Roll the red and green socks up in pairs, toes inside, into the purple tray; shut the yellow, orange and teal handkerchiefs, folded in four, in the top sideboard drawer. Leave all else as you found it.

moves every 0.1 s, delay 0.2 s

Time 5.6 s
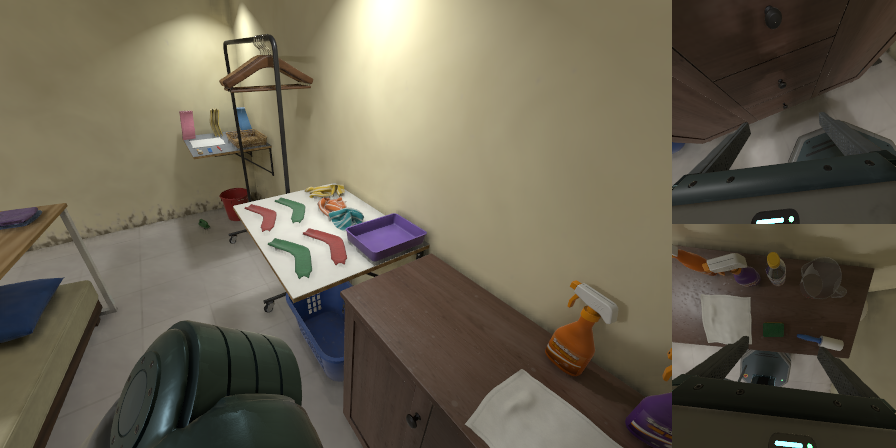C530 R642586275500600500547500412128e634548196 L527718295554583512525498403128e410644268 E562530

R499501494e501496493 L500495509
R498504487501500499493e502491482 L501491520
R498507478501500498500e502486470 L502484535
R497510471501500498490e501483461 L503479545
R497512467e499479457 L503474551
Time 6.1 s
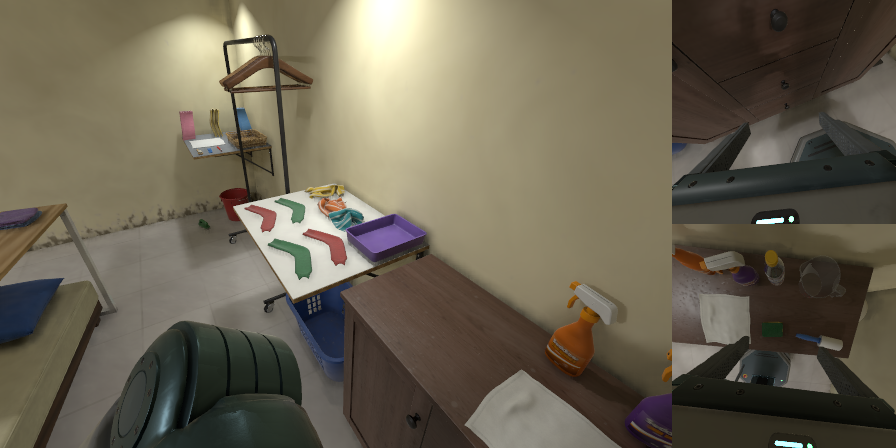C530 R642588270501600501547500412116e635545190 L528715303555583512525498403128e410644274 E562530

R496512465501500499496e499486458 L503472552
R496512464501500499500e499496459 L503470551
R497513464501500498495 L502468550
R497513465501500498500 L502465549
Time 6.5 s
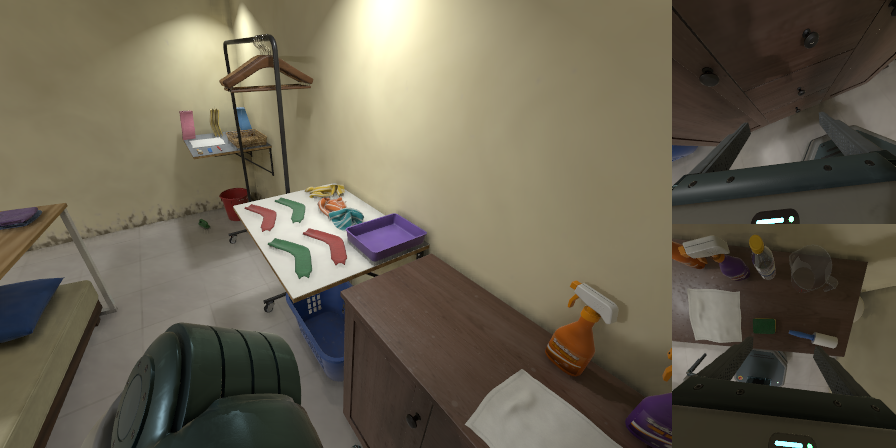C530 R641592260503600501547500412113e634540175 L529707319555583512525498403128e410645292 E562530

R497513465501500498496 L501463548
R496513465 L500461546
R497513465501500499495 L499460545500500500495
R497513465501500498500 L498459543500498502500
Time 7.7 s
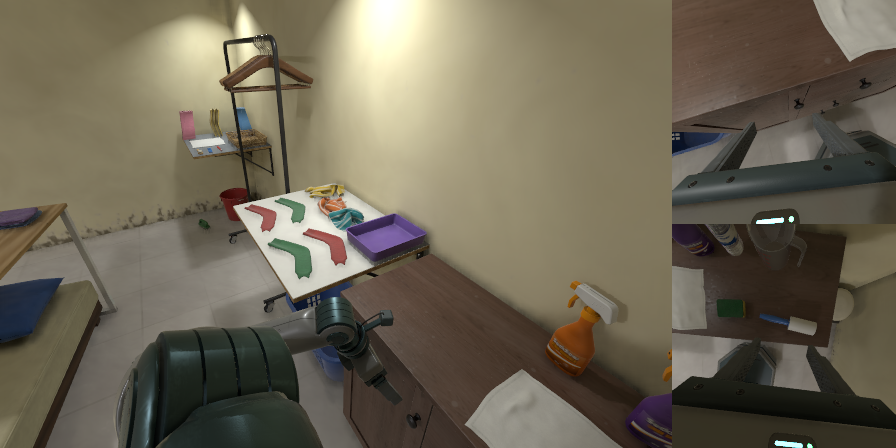C530 R639607223510599506547500412085e626551135 L526664363541590515538498408104e418629344 E562530

R497512466501500498495 L507448518497493510488e534442572
R497511470 L512454512497496509500e533432569
R497509474 L515462506497498508500e532435558
R498508477500500499496 L517468501496499507490e532445546
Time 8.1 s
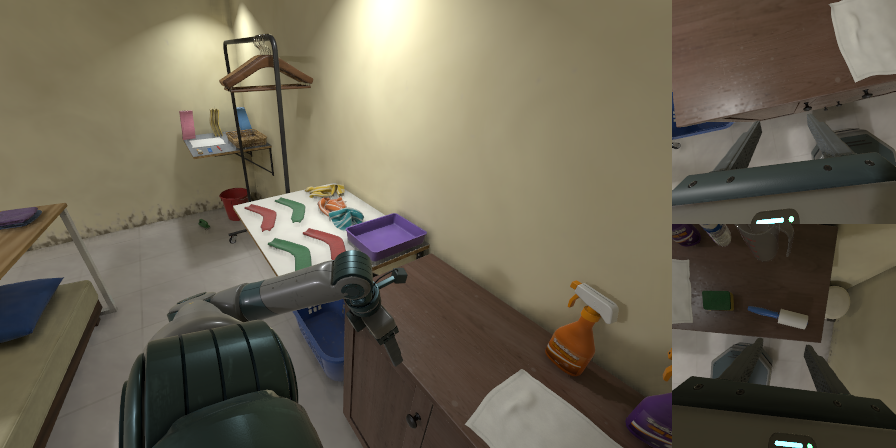C530 R638612212513599507547500412076e620553123 L528646370529594515546500411084e429613366 E562530

R498508478 L519471499496499506500e540471531
R498508477501500499500 L522472497496500505500e548494520
R497508477501500498500 L525474495496500505495e555509513
R498508478 L525475494497501505500e556506511
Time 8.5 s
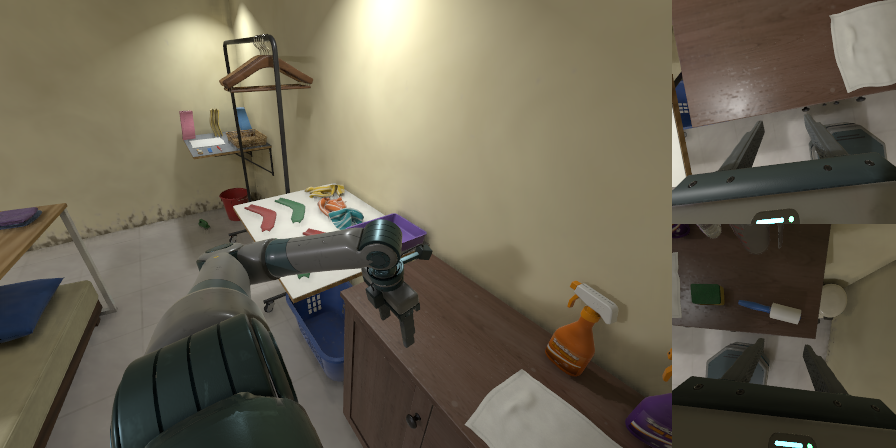C530 R637615203514599508547500412072e615555115 L535635370521597511547500412069e442600379 E562530

R498507480 L524478493498501504500e549497511
R498505485500500499503 L518483494499500503500e534491510
Le519495505
R498500497500500500495
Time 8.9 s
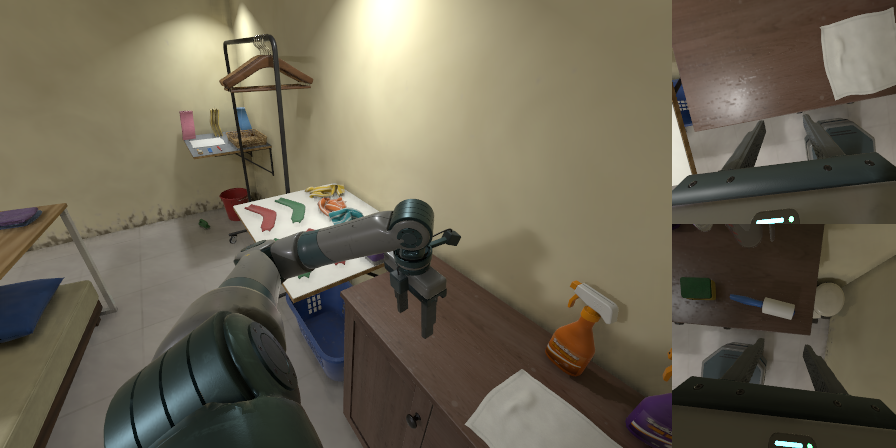C530 R637617197515598508547500412075e609556109 L542628368516598509547500412069e459600383 E562530

hold
R499499500
hold
hold
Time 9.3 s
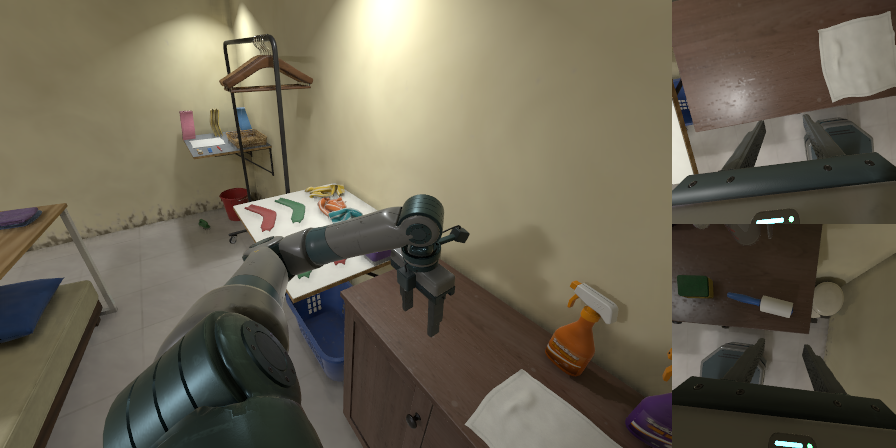C530 R637618197515599508547500412070e609556108 L543627368515598509547500412069e461599383 E562530

hold
hold
R498498499
L498498500
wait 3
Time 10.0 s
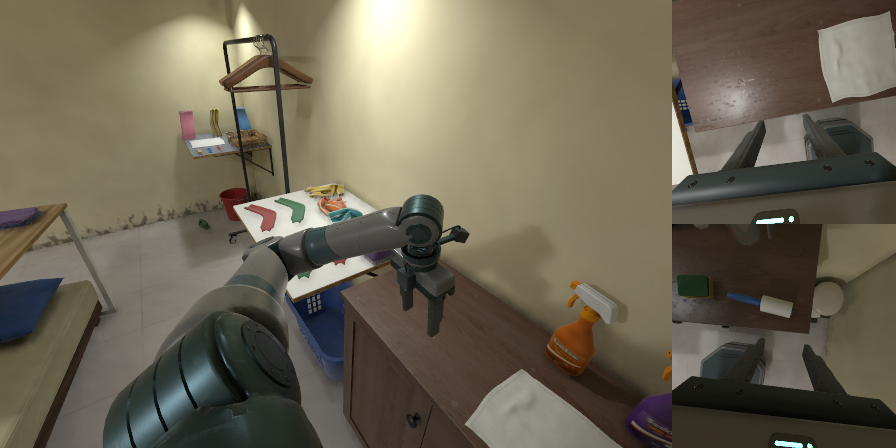C530 R637617196515599508547500412070e609556108 L543627368515598509547500412069e460599383 E562530

hold
B499505500
B498513500
L498500501 B498521500
R497497503500500499500 B497529500
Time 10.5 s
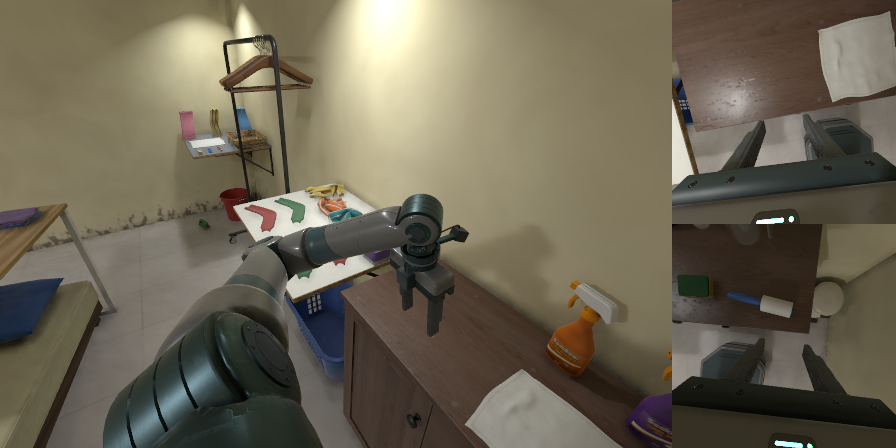C530 R636618197515599508547500412070e607556110 L543627368515598509547501412069e459599385 E562530

B496536500
B495543499
B494550499
B493555500
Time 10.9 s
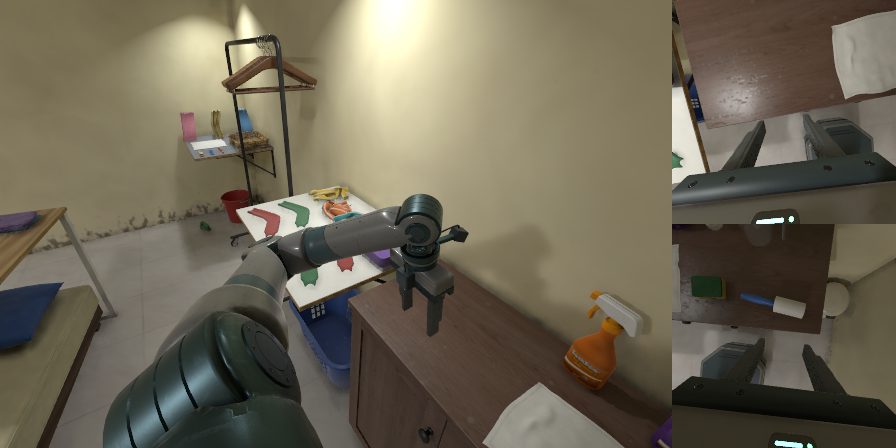C530 R636617197516598508547500412070e607556110 L543627368515598509547501412069e458599386 E562530

B493559500
B492563500
B492567500
B492568500
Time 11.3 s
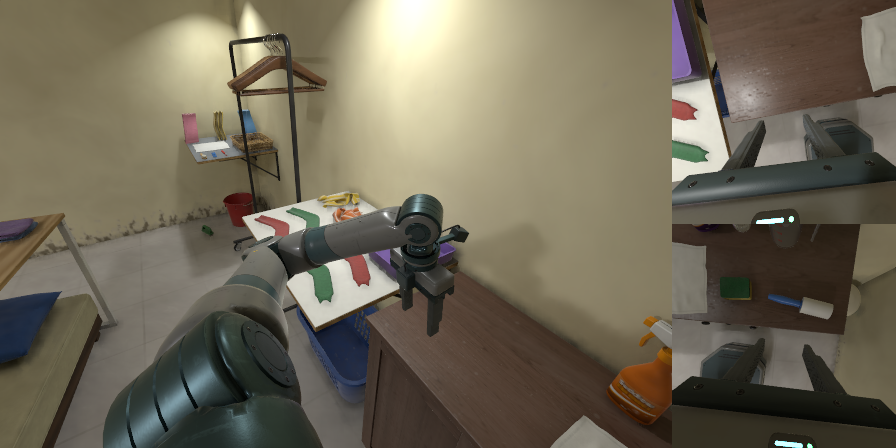C530 R637617197516598508547500412070e606556111 L543627368515598509547501412069e458599387 E562530

B492569499
B492569499
B492568500
B492565500
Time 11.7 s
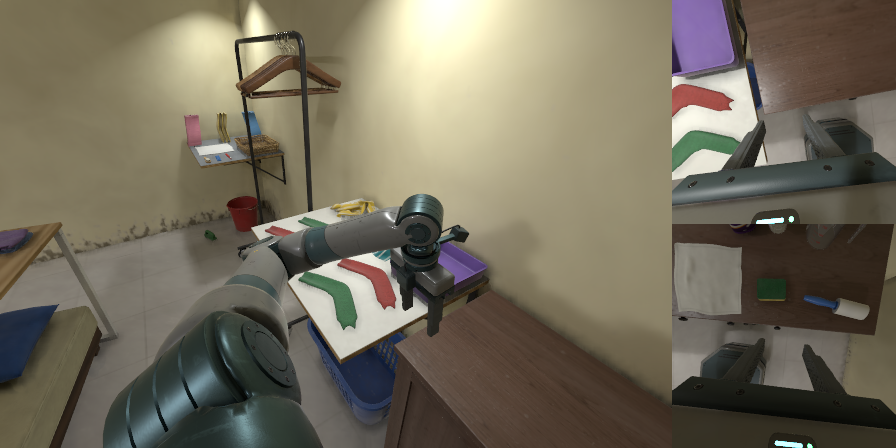C530 R637617196516598508547500412070e606556111 L543627368515598509547500412069e458599387 E562530

B492562500
B493558500
B494553500
B495548499
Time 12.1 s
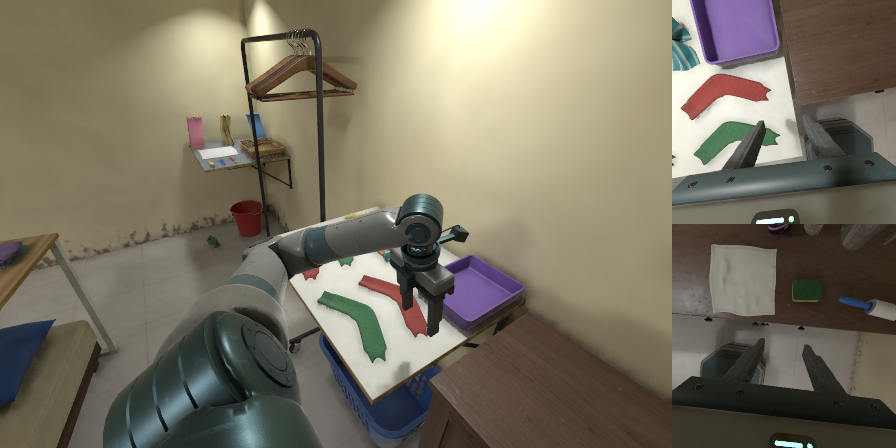C530 R637617196516598508547500412070e607556110 L543627368515598509547500412069e459599386 E562530

R500500498 B495541499
B496534500
L500498497 B497526500
B497518500
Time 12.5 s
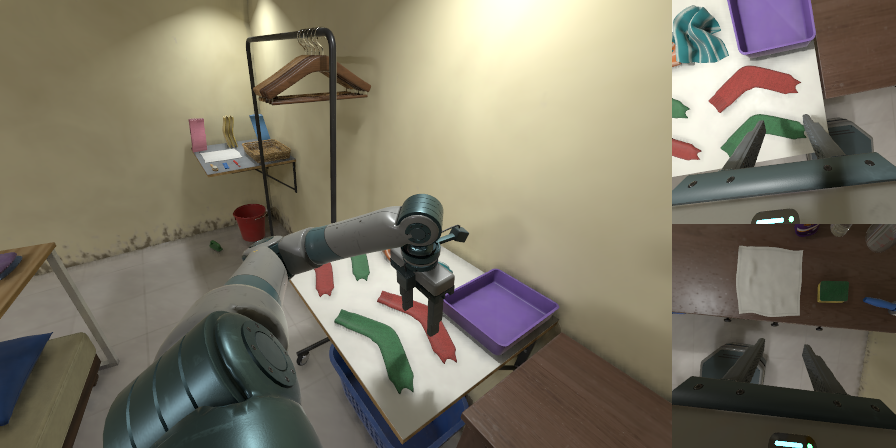C530 R637617196516598508547500412070e608556108 L543627367515598508547500412069e460599384 E562530

B498510500
B500504500
B501506500
B500512501
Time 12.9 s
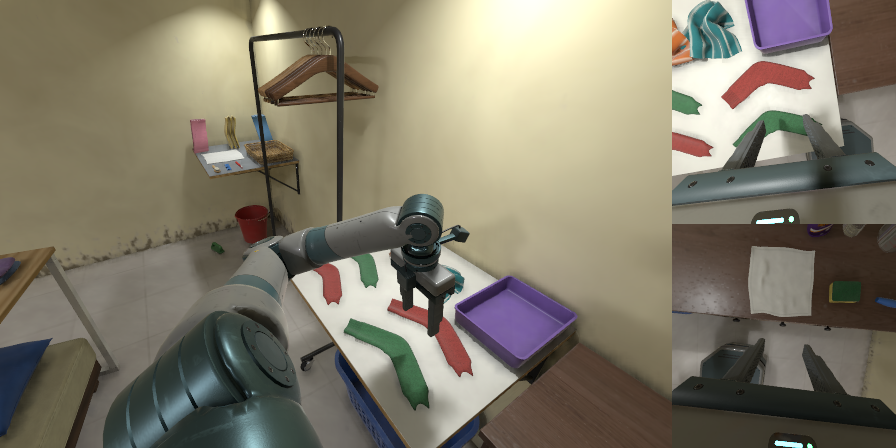C530 R637617196516598508547500412070e609556107 L544627367516598508547500412069e461599383 E562530

B500520501
B501527501
B501534501
B500540501
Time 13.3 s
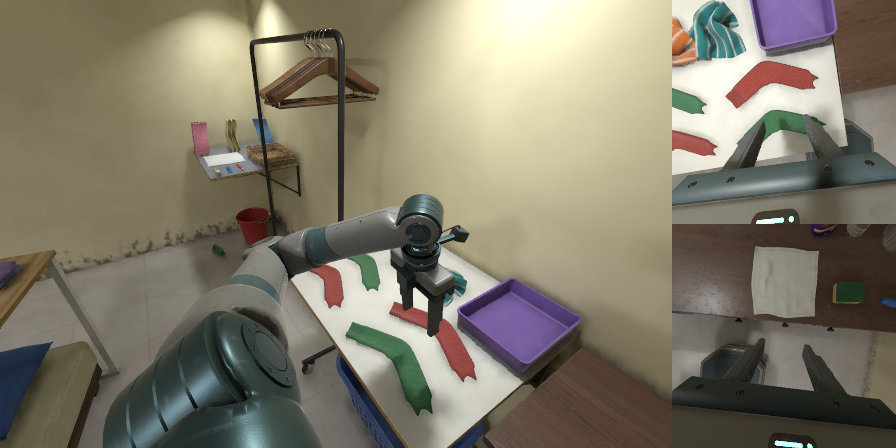C530 R636618197516598509547500412070e607556111 L543627368515598509547501412069e459599386 E562530

B500546502
B501551502
B501555502
B501560502
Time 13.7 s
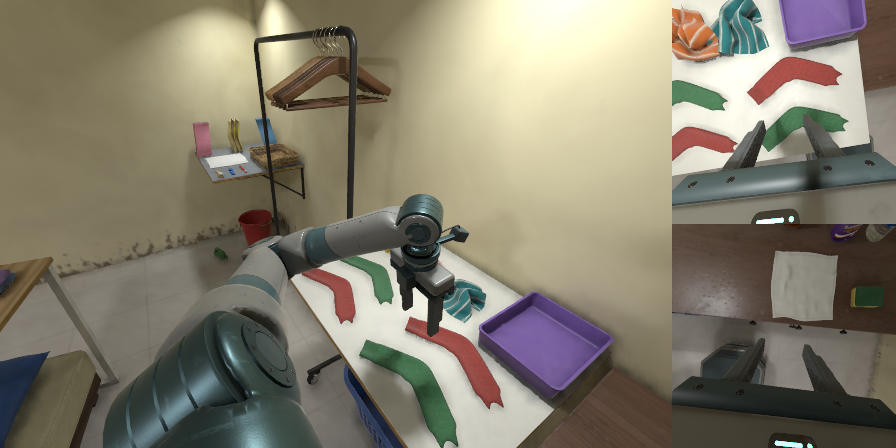C530 R636618197516598509547500412070e607556111 L543627368515598509547501412069e459599387 E562530

B501564503
B501567503
B501569503
B501570503
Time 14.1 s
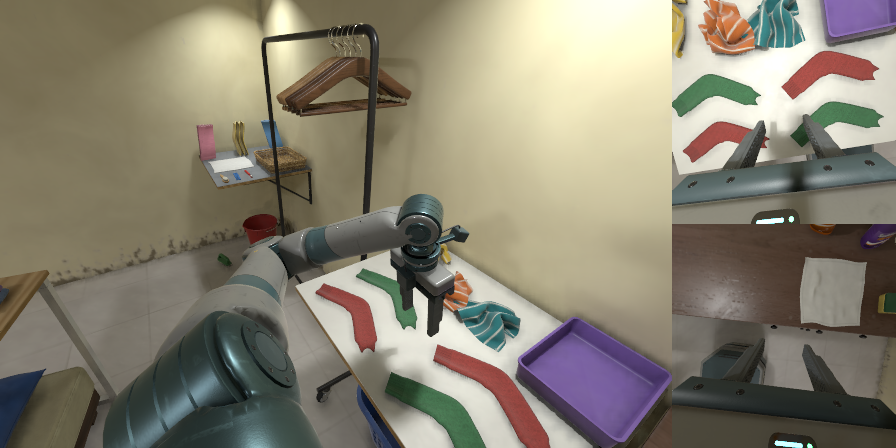C530 R636617197516598508547500412070e608556108 L543627368515598509547501412069e460599384 E562530

B501571503
B501571503
B501570503
B500569503
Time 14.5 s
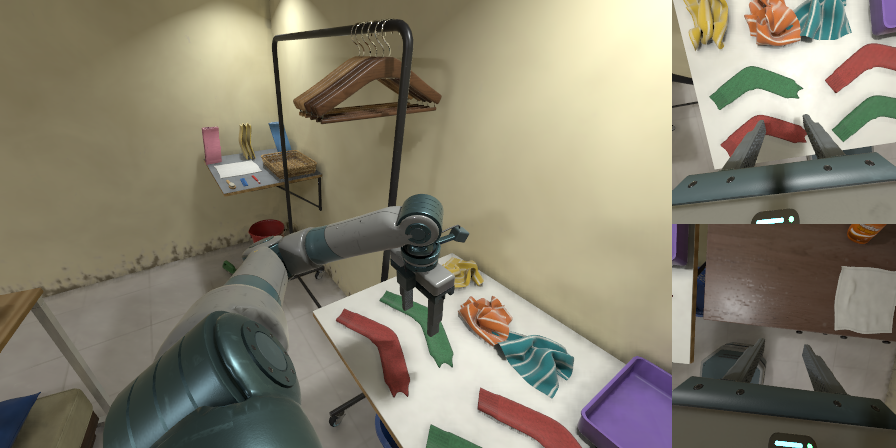C530 R637617196516598508547500412070e607556111 L543627368515598509547500412069e458599387 E562530

B500568503
B501565502
B501561502
B501557502
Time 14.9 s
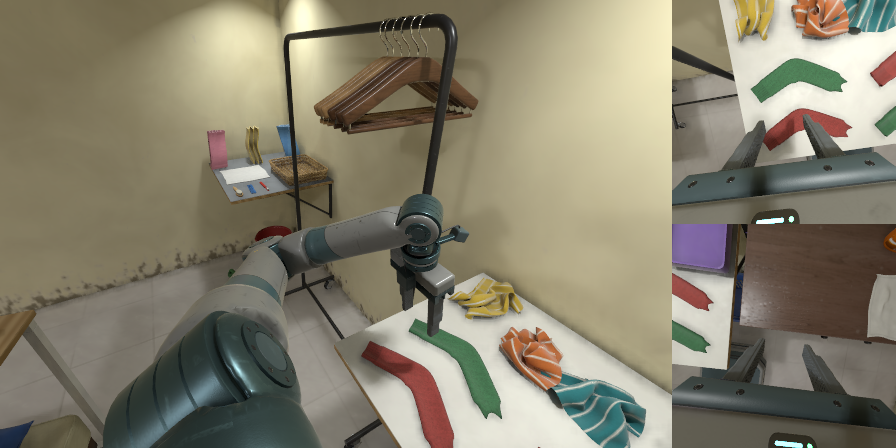C530 R637617196516598508547500412070e607556111 L543627368515598509547500412069e459599386 E562530

B501552502
B501547502
B501541502
B501535502
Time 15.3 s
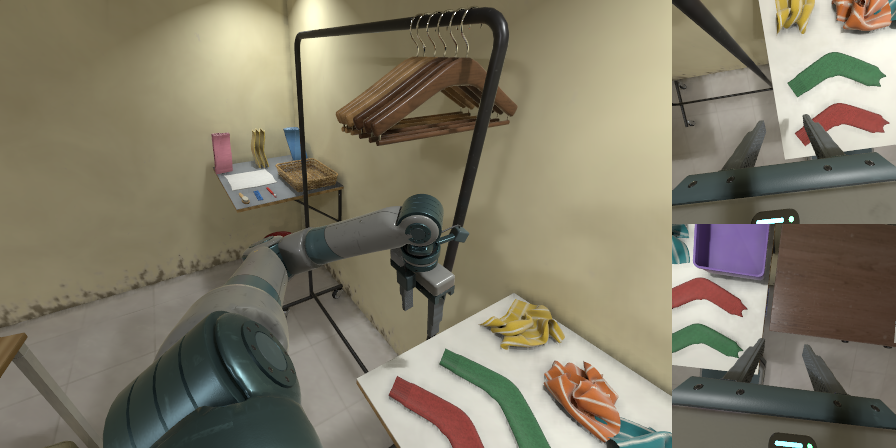C530 R637617196516598508547500412070e608556109 L543627367515598508547500412069e459599385 E562530

B500529501
B500522501
B500515501
B500508500
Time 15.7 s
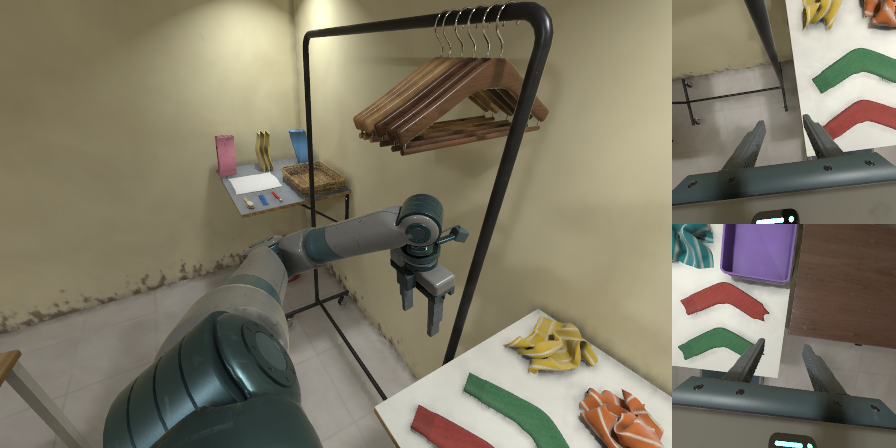C530 R637617196516598508547500412070e608556108 L543627367515598508547500412069e460599384 E562530

hold
hold
hold
hold
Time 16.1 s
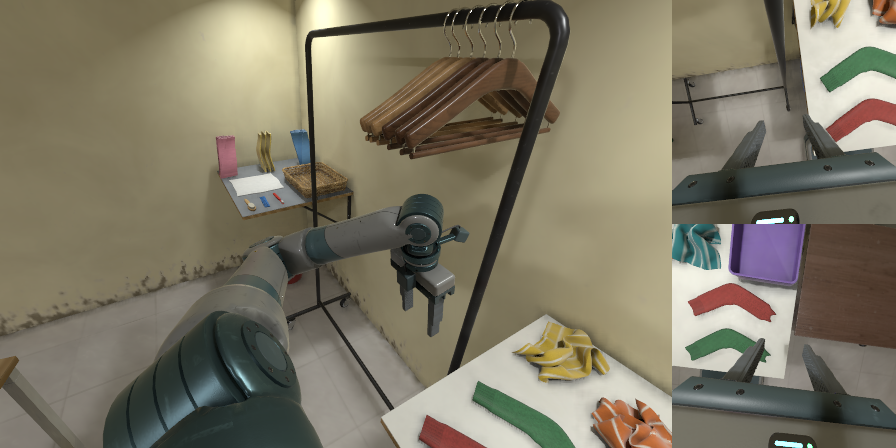C530 R637617196516598508547500412070e609556107 L543627367515598509547500412069e461599383 E562530

hold
E498501
E484507
E457518
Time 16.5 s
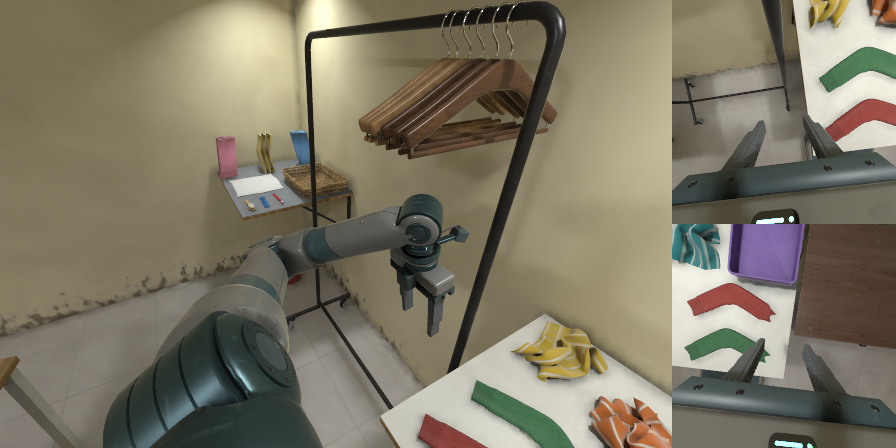C530 R637617196516598508547500412070e609556108 L543627368515598509547500412069e460599383 E562530

E423532
E392545
E370554
E359559
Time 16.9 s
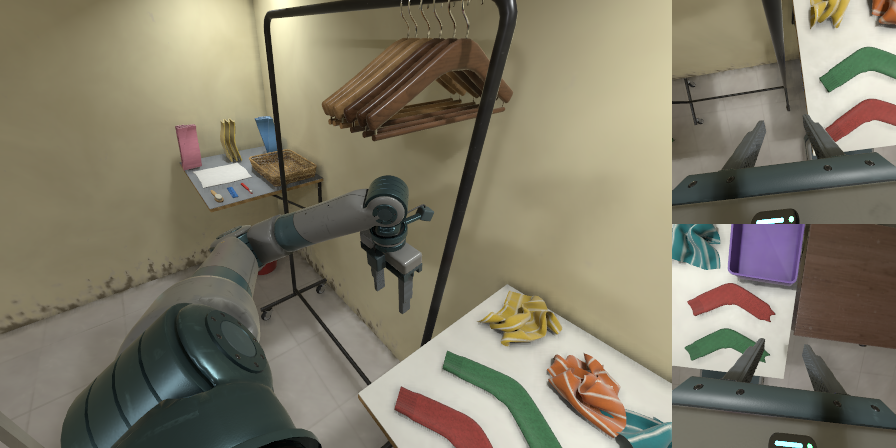C537 R640615237513598512569500428070e638554144 L504625376512598513569500428069e420597369 E546537

E362558
E377552
E405540
E440525
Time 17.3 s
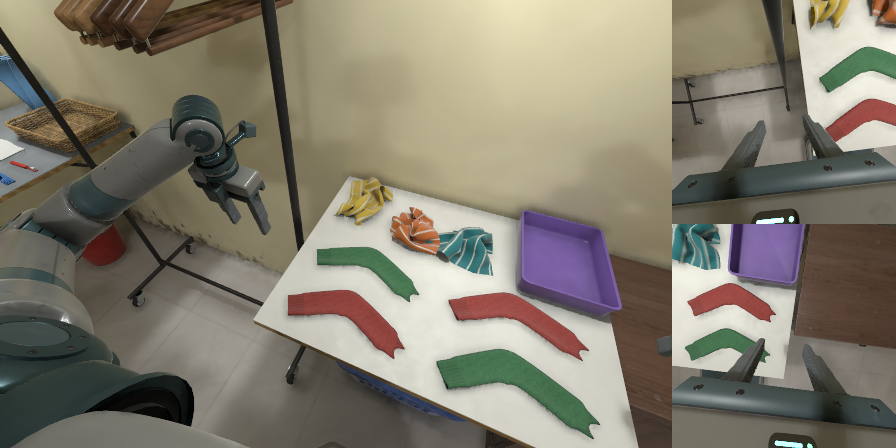C550 R618611311505598517596500473070e663550230 L429621362504598517596500473069e361593313 E516549

hold
hold
hold
hold
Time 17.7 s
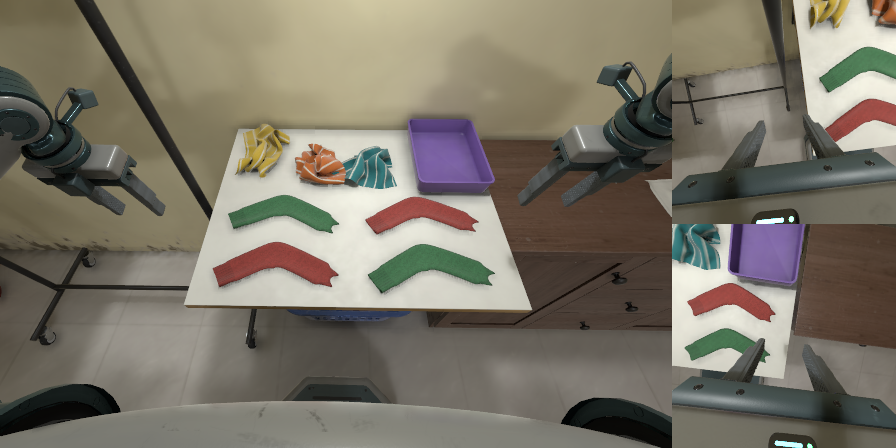C556 R593609342500598518600500500070e658548276 L398619341500598518600500500069e344591275 E500556

hold
hold
R490499501500498500500 L504499503500503500504
R479500503499495500505 L508499507499507501503e504497513
R464500507499492499500 L513500513498512501500e505493520
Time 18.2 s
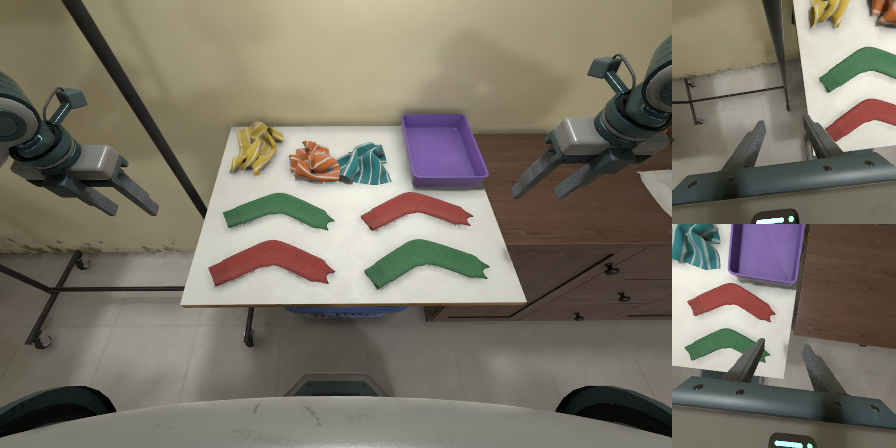C556 R591609343500598518600500500070e657548277 L397619341500598518600500499074e344591275 E500556

R453501510498489499500 L516501517498515501500e506490524
R446502511498488499500 L519502518498517501500e508491526
R443503511498487499500 L519502518498518501503e508491525
R443504510498486499500 L520503516498518501500e509490525
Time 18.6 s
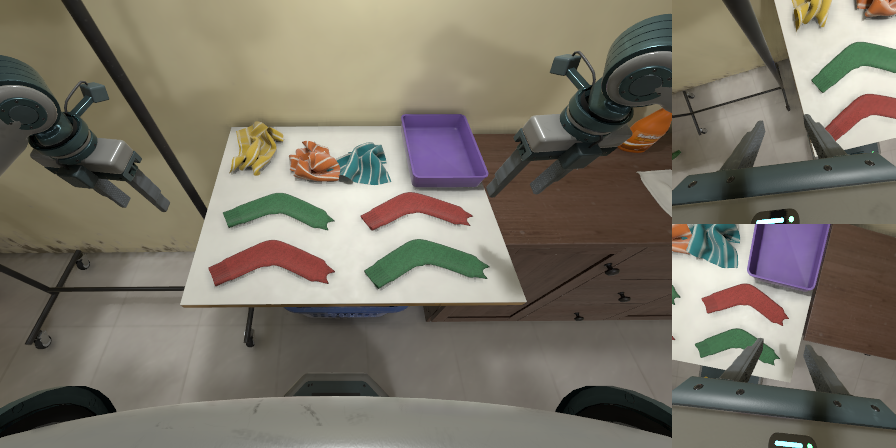C556 R577610346499599516599499512075e650548292 L403620346501599515599502483072e347589283 E500556

R443505509498485499504 L520504515498518501500e509489524
R444507509498485499500 L519505514498518501500e509489523
R444508509498485499500 L519505514498518501504e509489522
R444510510498485499500 L519506513498518501500e509489521
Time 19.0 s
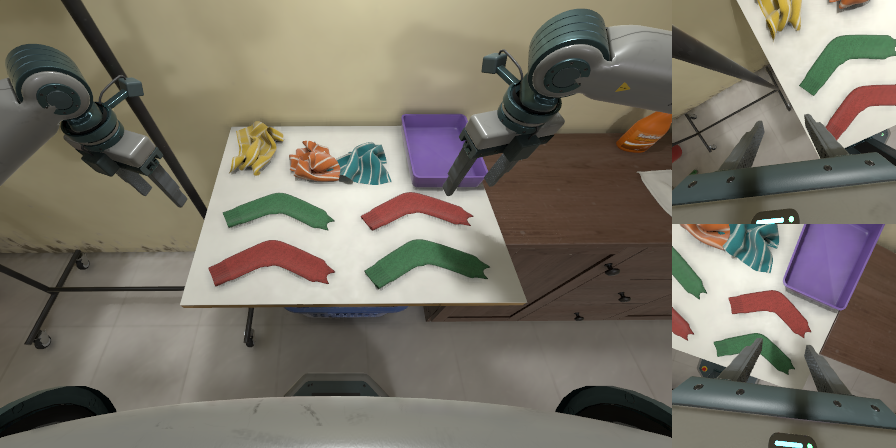C556 R557612350499599513596498529079e637547310 L410621352502599511592503462075e350585291 E500556

R444511509498484499500 L518507512498518502500e508488520
R445513509498483499500 L518508511498518501500e509489519
R445514508498483499505 L518509509498519501503e509490518
R446516508498483500500 L518510508498518501500e511496517
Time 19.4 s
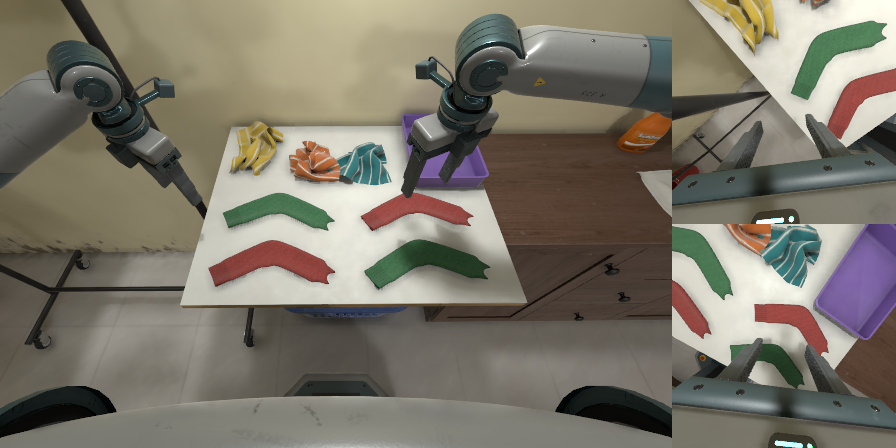C556 R538616353499600509588497547079e621549325 L416624356502600508581503442079e353581298 E500556

R446518507498483499500 L517511507499518502500
R447519506498482499500 L517512506498518501500
R448521505498481499500 L517512505498518501504
R449523505498480499500 L517514503498518501500
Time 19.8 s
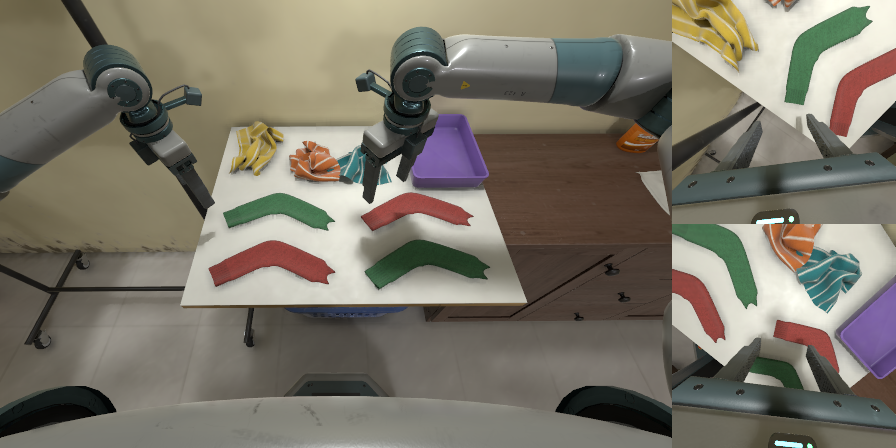C556 R516623357499600505574498567084e603553336 L423629360502600504564502423087e357580303 E500556

R450525504498480499503 L517514502498518502500
R451527503498480499500 L517515501498518502500
R453531502498481499500 L516518500498517502500
R458535501498486499500 L516526499499513501500
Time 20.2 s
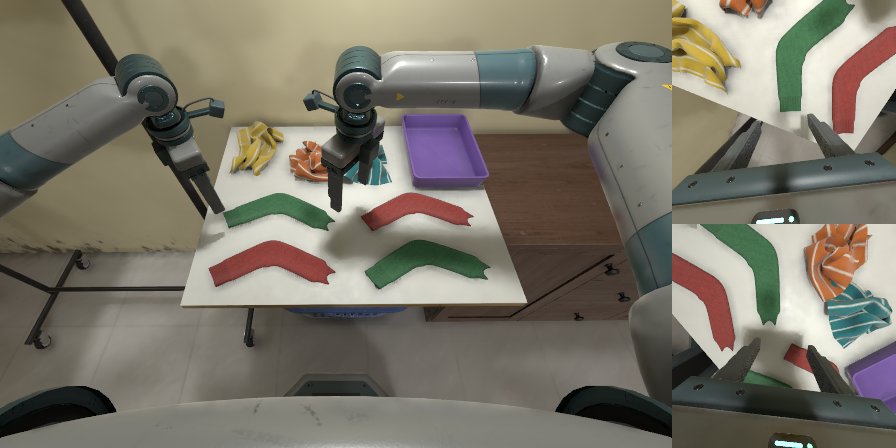C556 R501631358500600501558499581087e584558342 L428634361501600501548501413086e362583308 E500556

R464539500499492500500 L516534498500507500504
R473536500 L514534499
R481530500501499501500 L511528499500500500497
R491518500 L506516499
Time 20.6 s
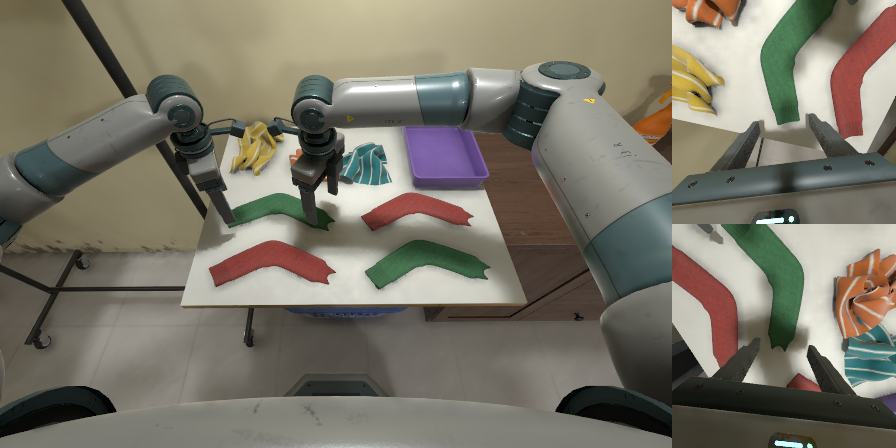C556 R487645359501600499547501588087e570566344 L433645361500600500538500407090e366588309 E500556

hold
R500501499
hold
hold
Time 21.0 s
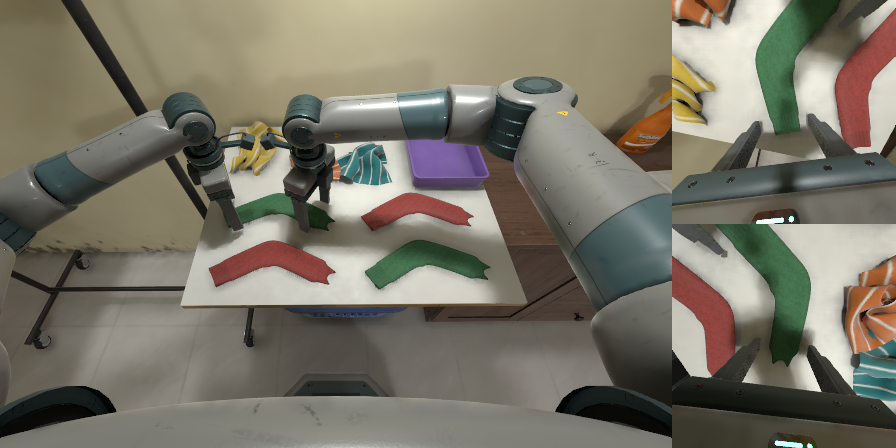C556 R484649359500600500547500588087e567569344 L434649361500600500538500408088e367590309 E500556

hold
L501499499
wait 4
R502499499 L502499499
hold
hold
hold
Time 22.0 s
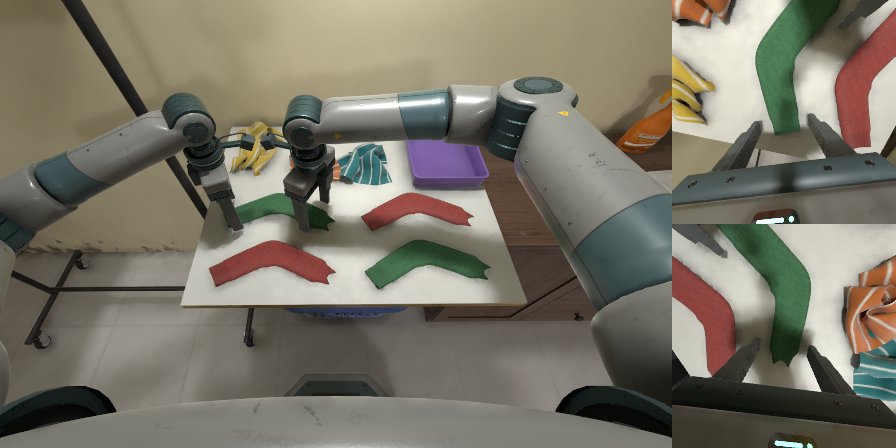C556 R485649359500600500547500588087e567569344 L435649361500600500538500408088e367591309 E500556

L501499499500500500503
R501501499 L501500499
R501502500500500500503 L501502499
R501504499 L501504499500500500494
R501504499500500500497 L501504499500500500493
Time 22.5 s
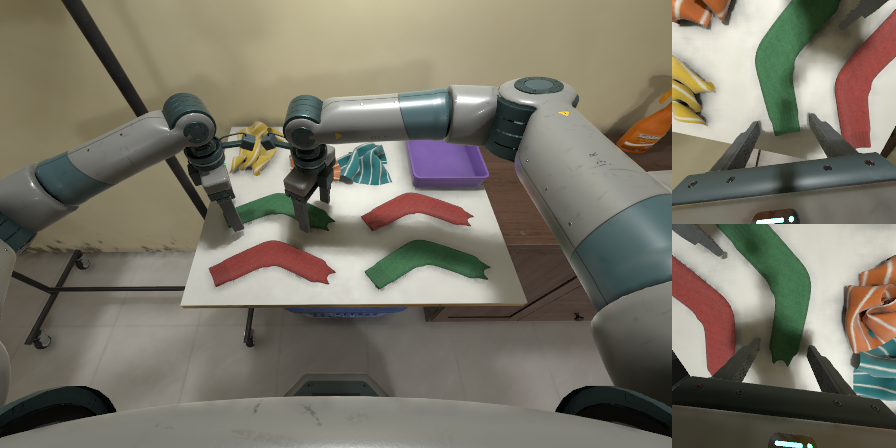C556 R485650359500600500547500588087e567569344 L435649361500600500538500408091e368591309 E500556

R500505499 L501504499
R500505499500500500496 L501504499
R501505499 L501505499
R501504499 L501505499501501500497
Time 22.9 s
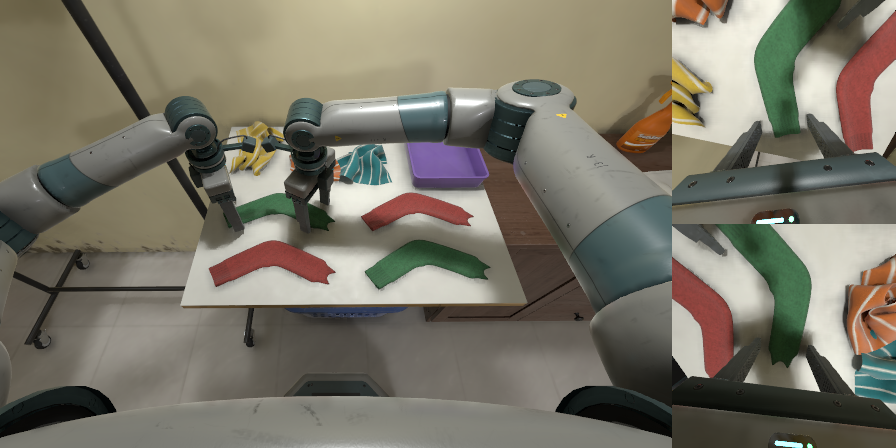C556 R485651359500600500547500588082e567571343 L435651361500600500538499408084e368592309 E500556

R501504499 L501505499501501501507
R501504499 L500504499
R501505499 L501504499500500500500
R501504500501500501503 L501504500
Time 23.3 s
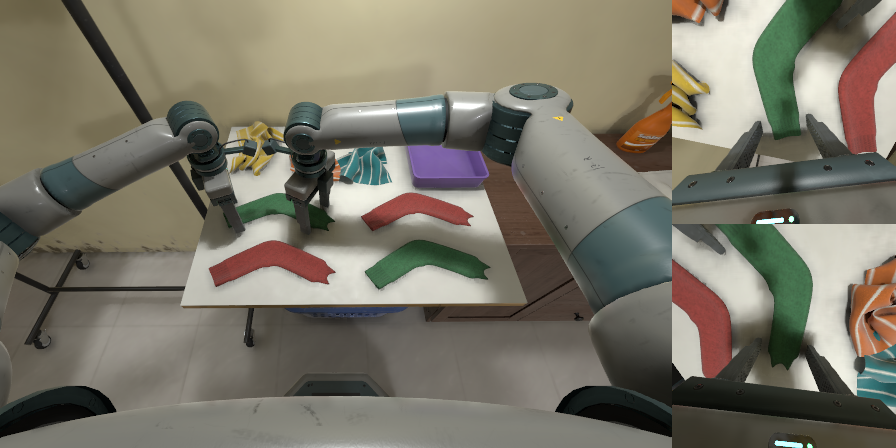C556 R485653359500600500547500588082e567572343 L435653360500600500538500407081e368592309 E500556

R501499499500500500500 L501499499500500500500
R501499499500500500497 L501499499500500500503
L501499499500500500503
L501499499500500500496
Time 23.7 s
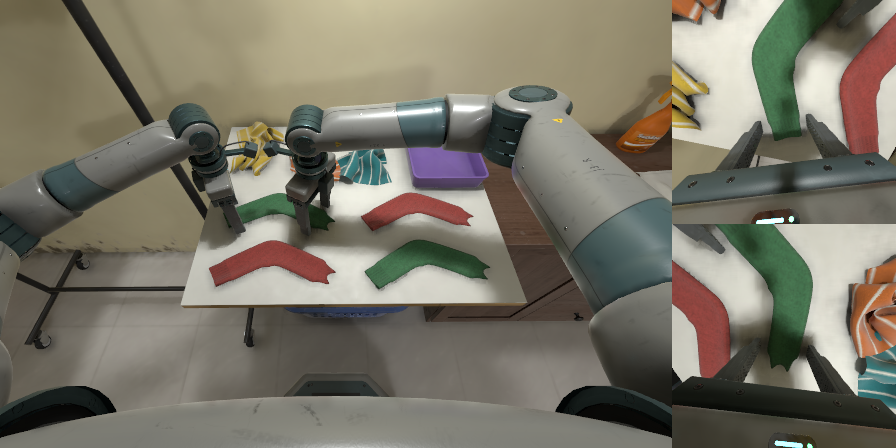C556 R485654359500600500547500588085e567572343 L435654361500600500538500407083e368593309 E500556

hold
hold
R500499499500500500460 L501499499500500500460
R500499499500500500460
R501499499500500500490
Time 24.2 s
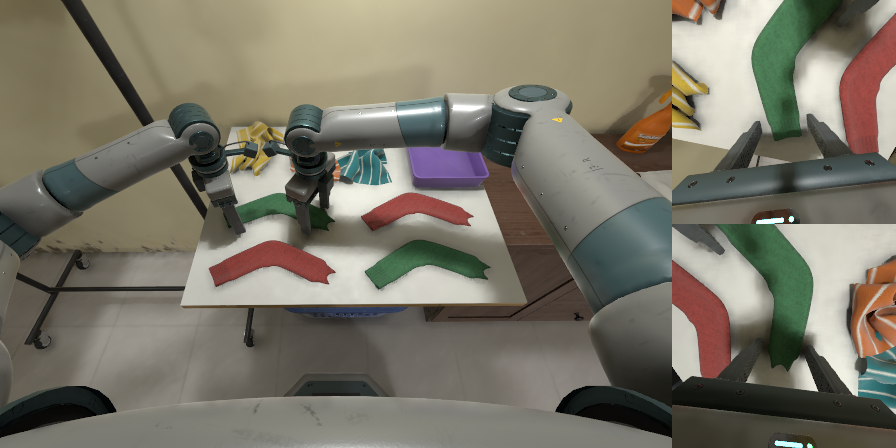C556 R485654359500600500547500588066e567572343 L435654361500600500538500407084e368593309 E500556

R501499499500500500490 L500499499500500500460
R501499499500500500490 L500499499500500500490
R501499499500500500490 L500499500500500500490
R501499499500500501490 L501499500500500500490
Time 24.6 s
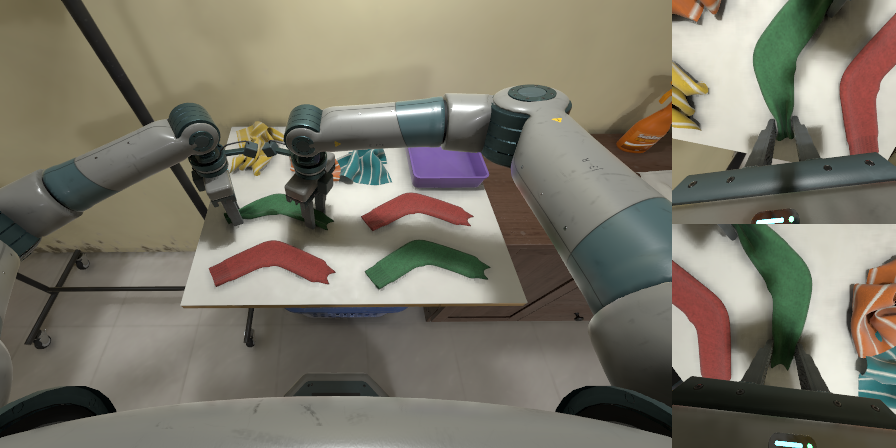C556 R485654359500600500547500588029e567572343 L435654360500600500538500407027e368593308 E500556

R501499499501500501490 L501499499500500500490
R501499499501500500490 L501499499501500500492
R501499499500500500492 L501499499501500500490
R501499499500500500495 L501499499500500500495
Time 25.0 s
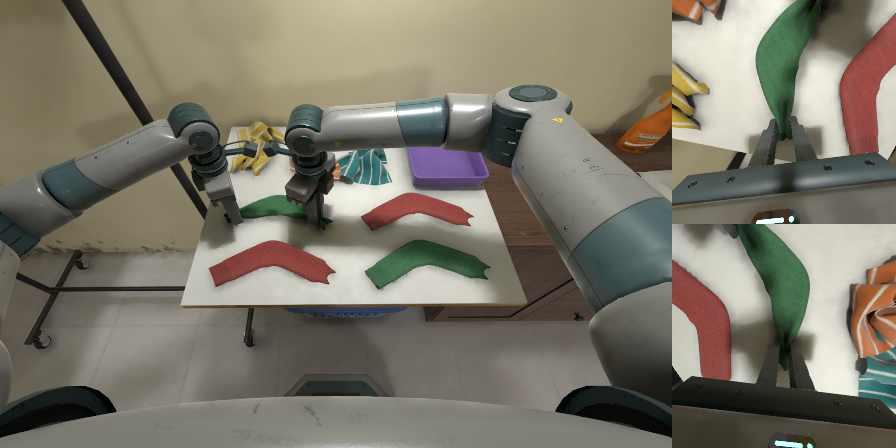C556 R485654359500600500547500588010e567572343 L435654361500600500538500407007e368593308 E500556

L501499499500500500495
hold
hold
hold
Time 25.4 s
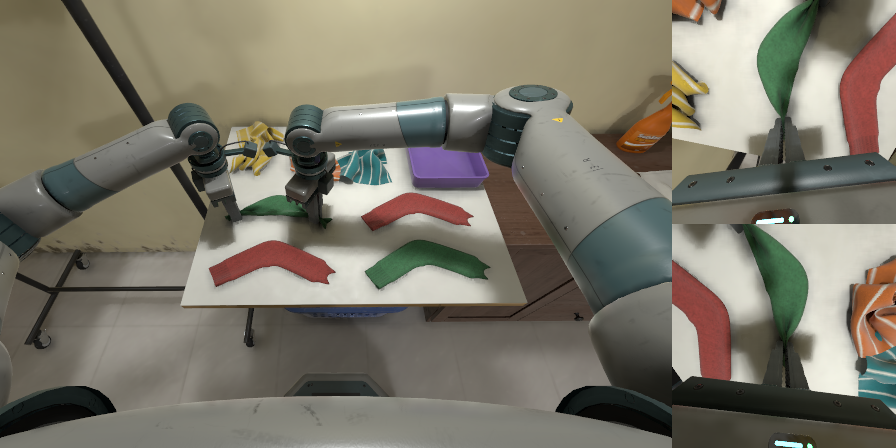C556 R485654359500600500547500588006e567572343 L435654361500600500538500407005e368593308 E500556

R500499499500500500490
L501499499500500501490
hold
hold
